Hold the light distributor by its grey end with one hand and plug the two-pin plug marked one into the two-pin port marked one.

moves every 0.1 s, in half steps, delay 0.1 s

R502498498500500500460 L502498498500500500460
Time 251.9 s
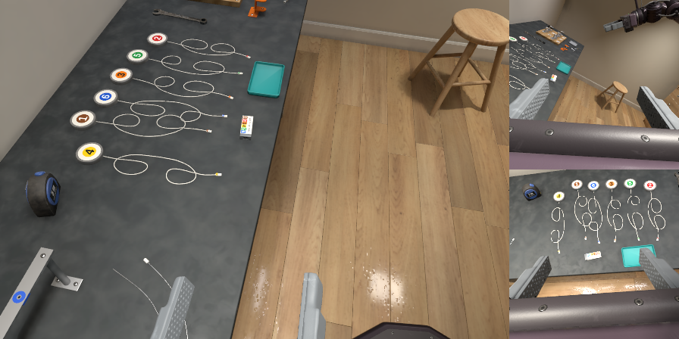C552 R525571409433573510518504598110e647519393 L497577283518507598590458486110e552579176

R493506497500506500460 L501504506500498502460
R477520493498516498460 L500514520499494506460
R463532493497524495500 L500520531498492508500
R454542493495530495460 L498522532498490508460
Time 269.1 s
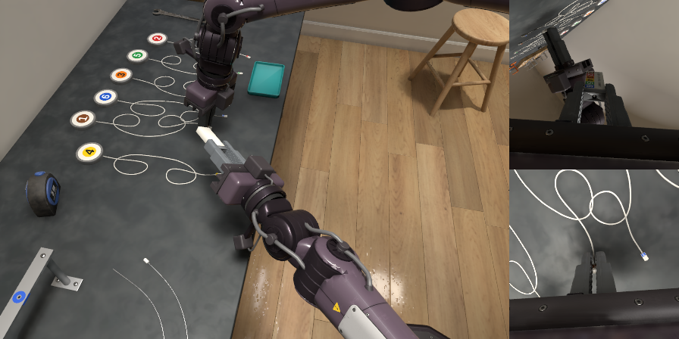C552 R474652402482598502560510579005e556558388 L483626365445506583430443458024e557601242

R511484486488534498500
R513484486488534498500
R513484486489534496500
R511484484489532496500
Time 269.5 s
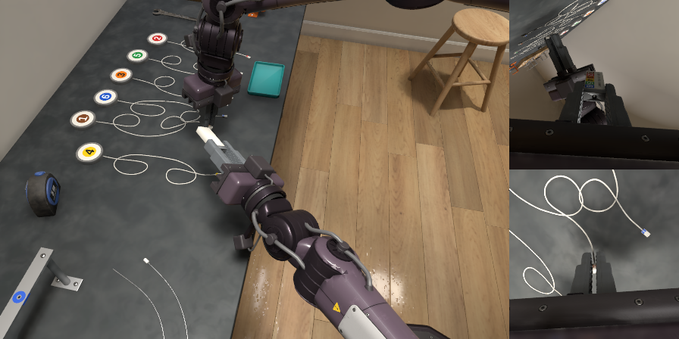C552 R476649400484599497579515560005e557558389 L483626365445506583430443458024e557601242

R512486482491532496500
R514486482490534498500
R514486482488534498500
R513486484488534498500
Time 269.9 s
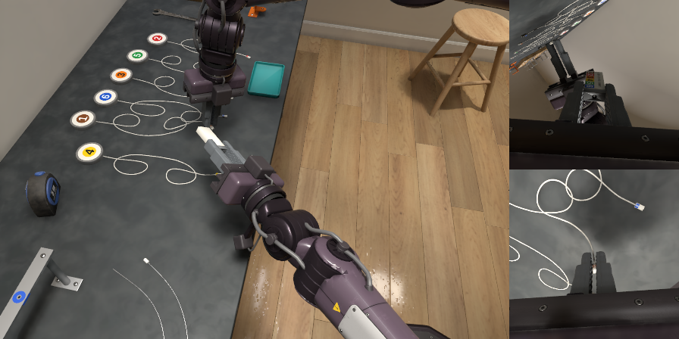C552 R478646397485599493592517536005e560559391 L483626365445506583430443458024e557601242

R512486482489532496500
R514486482489532496500
R512486482488534498500
R512486482488534498500
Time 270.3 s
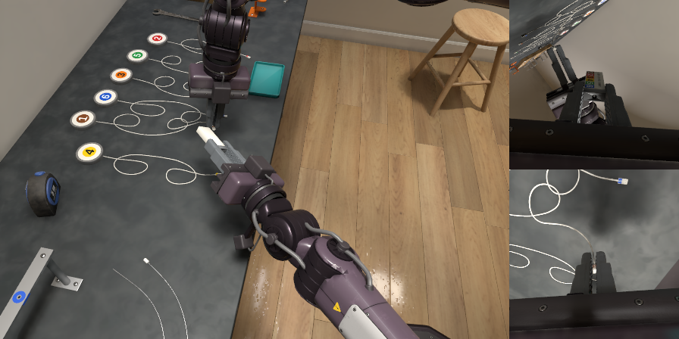C552 R480644393485598488598516507005e563559393 L483626365445506583430443458024e557601242

R514486482488534498500
R514486482488534498500
R512488482489532496500
R512488482489532496500
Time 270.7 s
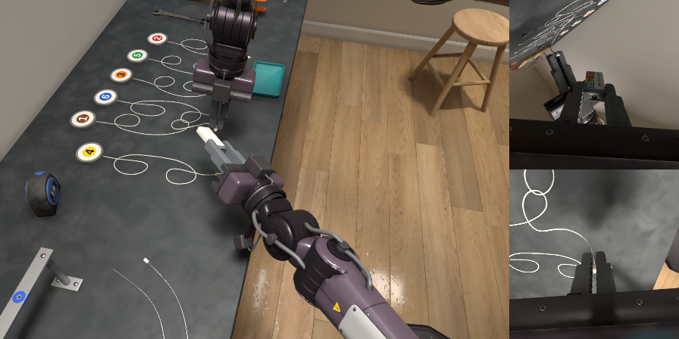C552 R482641390483597484598514483005e567560395 L484626365445506583430443458024e557601242

R512488482488534498500
R512488482488534498500
R512488482488534498500
R512488482489532496500
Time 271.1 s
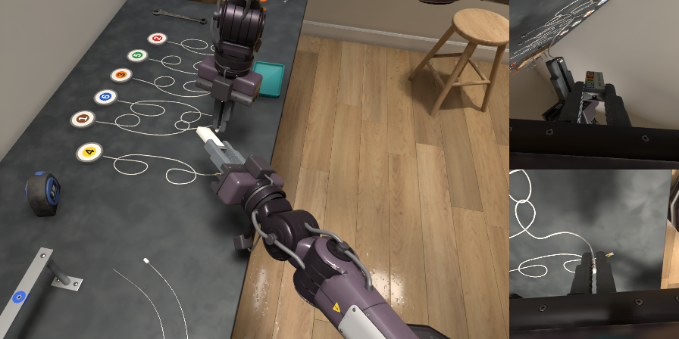C552 R484639386481596480590509458005e571561398 L483626365445506583430443458024e557601242

R512490482489532496500
R512488482488534498500
R512488482490534498500
R510488482490532498500
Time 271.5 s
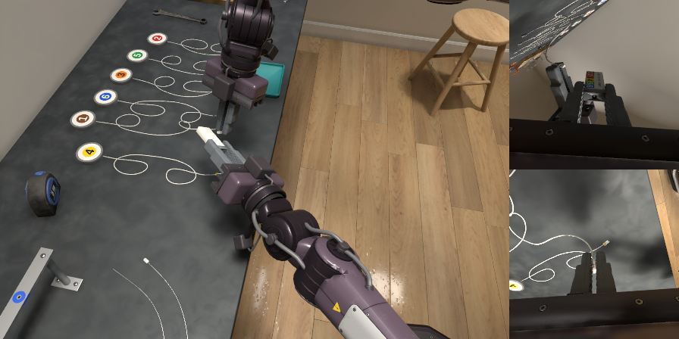C552 R486637383478595477576502435005e576562400 L483626365445506583430443458024e557601242

R510488482488532498500
R508488481488530498500
R501488482492522498500
R495486485496516499500
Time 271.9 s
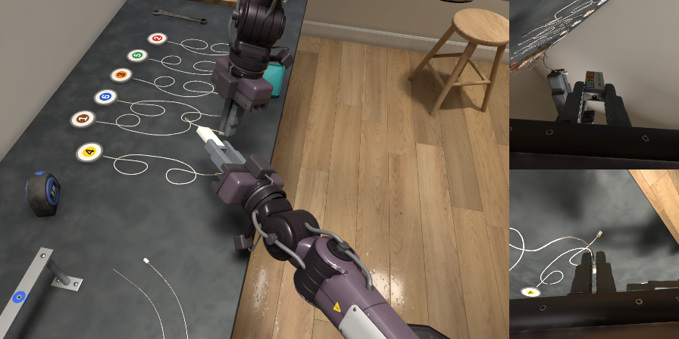C552 R487635379473593475558495419005e579563401 L484626365445506583430443458024e557601242

R491484486
R487484485498502500500
R492488490
hold
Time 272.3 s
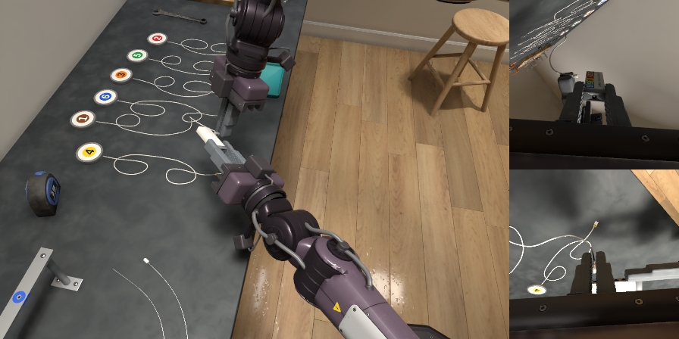C552 R485632377473593474555493417005e577563400 L483626365445506583430443457024e557601242

hold
hold
R502498498
hold
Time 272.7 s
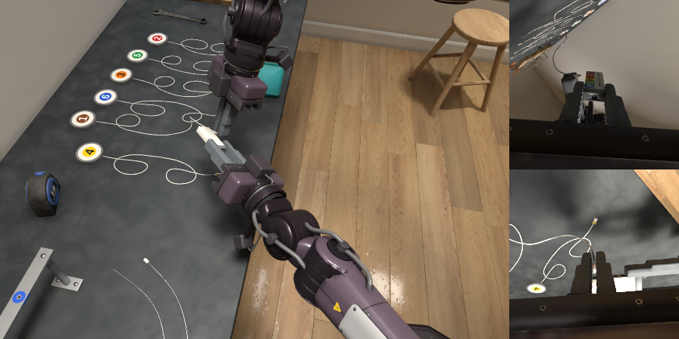C552 R485632377473593474555493417005e577563400 L484626365445506583430443458024e557601242

R500498498502502500500
R498498498
R498496498502500500500
R499494496
R499494496
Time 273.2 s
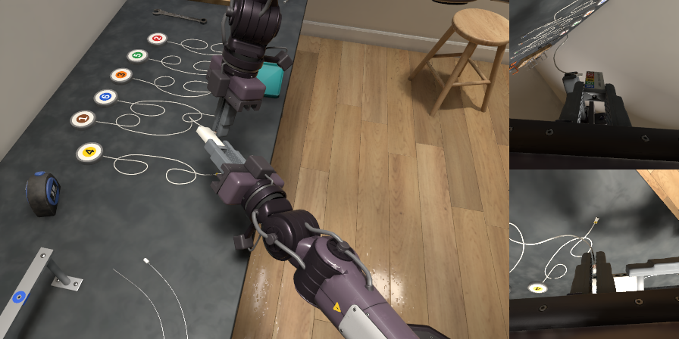C552 R484632377473593476554494416005e576563400 L483626365445506583430443458024e557601242

hold
hold
hold
R501496496
R501496494500500502500
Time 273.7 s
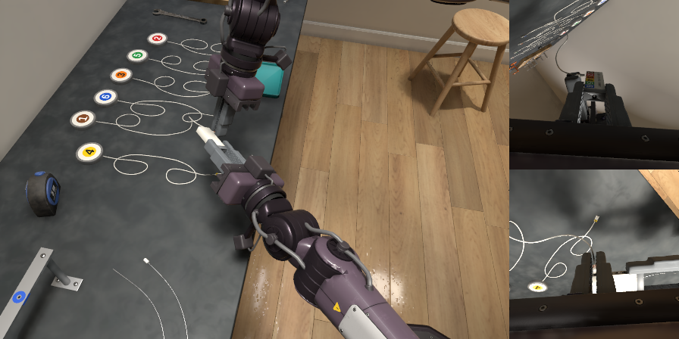C552 R484631376473593476554494416005e576563400 L483626365445506583430443457024e557601242

R501496494
R501494496
R501494496
R499496496
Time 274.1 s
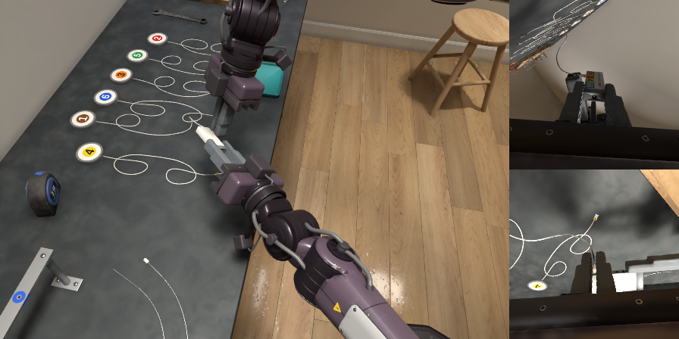C552 R483631376472593476554494416005e576563400 L483626365445505583430443457024e557601242

hold
R501496496
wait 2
R501496496500498500500
R499494496500496500500 L504500499498504498500
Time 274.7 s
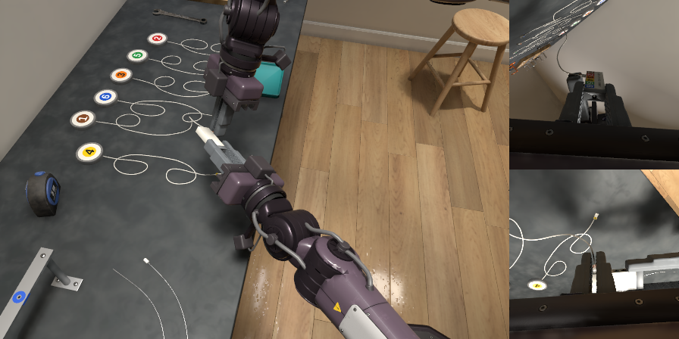C552 R483631376472593476555494416005e576563400 L483626365444506583430443457024e557601242

R497494495
R497492493 L506502501496504497500
R495492493 L508502502496506497500
R496490491497500504500
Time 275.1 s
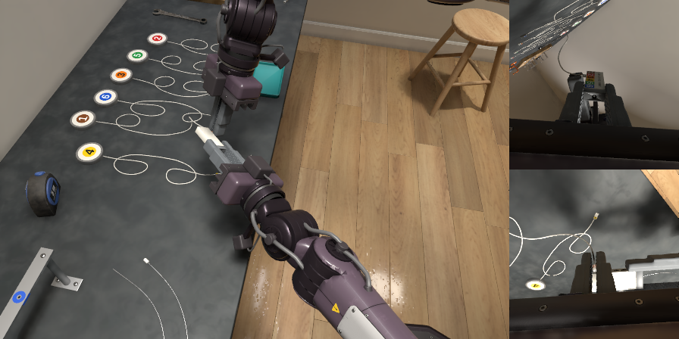C552 R483631376473593476556494417005e574563399 L483626365445507584429443458024e557601242

R494490491 L510502502496508497500
R494488491 L509504504
R492488490
R492488490 L511506504496506497500
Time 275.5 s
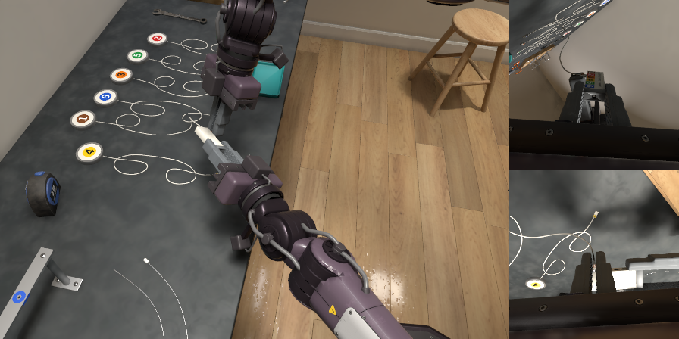C552 R482630376473593476555494417005e574563399 L483626364447507584428443460024e556601241

R494488491 L513506505494508497500
R494488491
hold
L511504504
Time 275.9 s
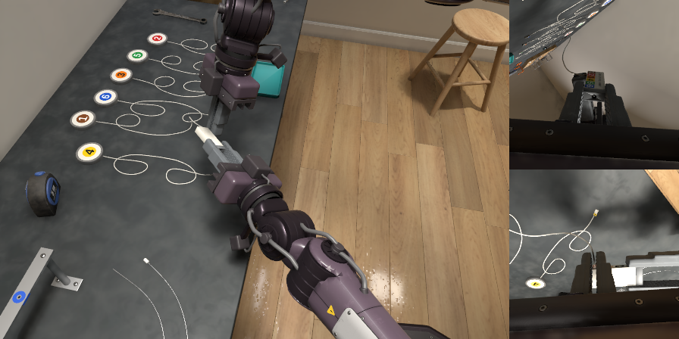C552 R482630375473593475556494417005e574563399 L483626365448509585428443461024e556600241

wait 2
R497492493 L509502504500504498500
R501494494 L508502502500500500500
R503496494500498502500 L506500499502498500500
R505496497 L504498499502498500500
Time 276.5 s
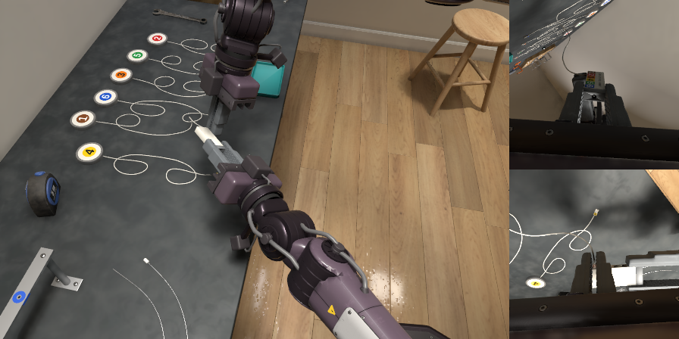C552 R482630375473593475556494417005e574563399 L483626365447508584428443460024e557601241

L500496498502498502500
R504498499
hold
hold
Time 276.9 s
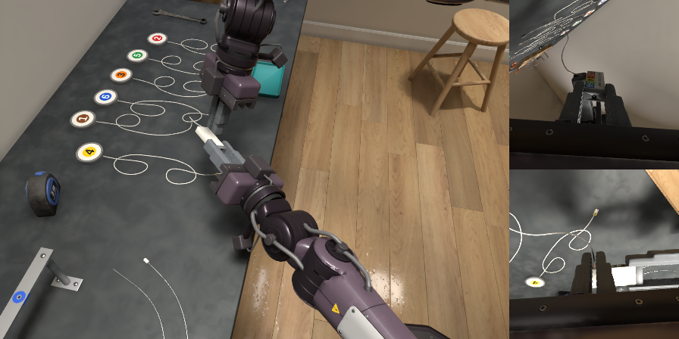C552 R482630375473593475556494418005e574563399 L483626365446506584429443458024e557601242

L501496496500498500500
hold
hold
R504500499500500498537
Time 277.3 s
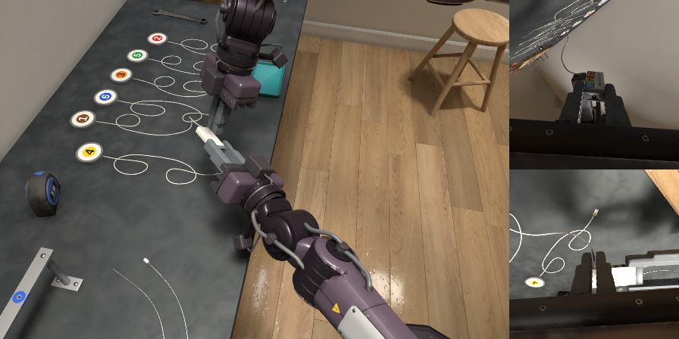C552 R482630375473593475556494418005e574563399 L483626365445506583429443458024e557601242

hold
R504498499
hold
hold
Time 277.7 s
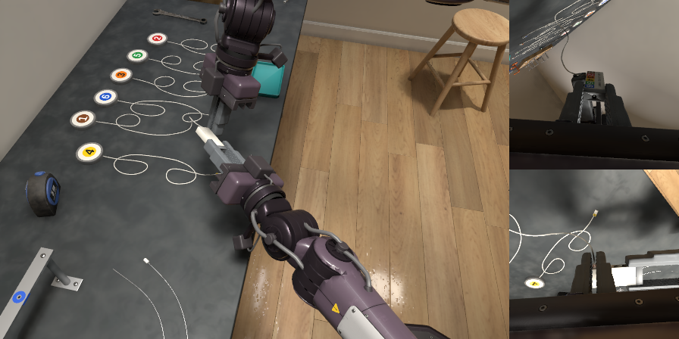C552 R482630376473593475556494418015e574563399 L483626364445506583430443458024e557601242

L502498498
hold
hold
R502494498
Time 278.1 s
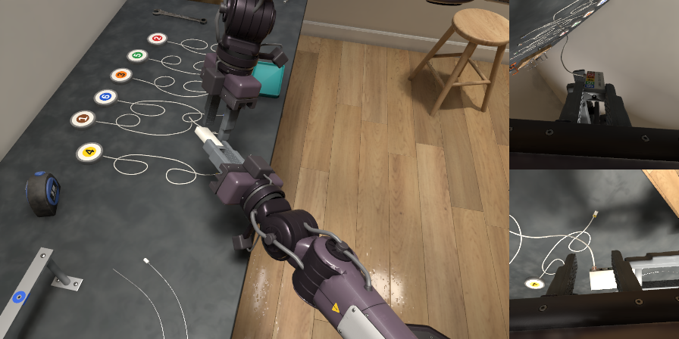C552 R482630376474593475556494418042e574563399 L483626365445506583430443458024e557601242

R508480502
R511464506502500502500
R513460505506492501500e501478506
R514464501512482500500e493470505 L503496496497500506500
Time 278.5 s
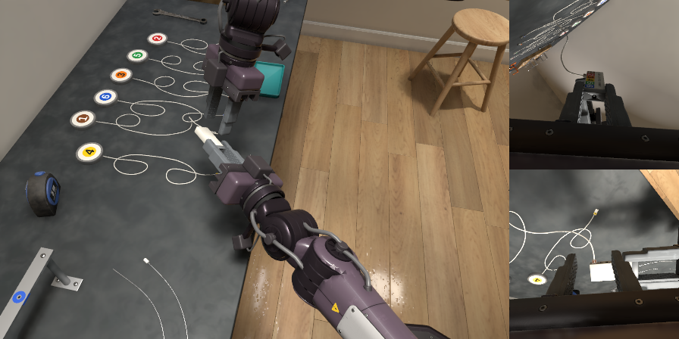C552 R484624377473593476558496419042e576560400 L483626365445506583430443458024e557601242

R509474496516476501500e487472502 L502498498477504536500
R505484493516472501500e484480497 L500498498456506569500
R503490493518470501500e481482494 L501498496447506581500
R503494493518470501500e481482494 L503498496445506583500
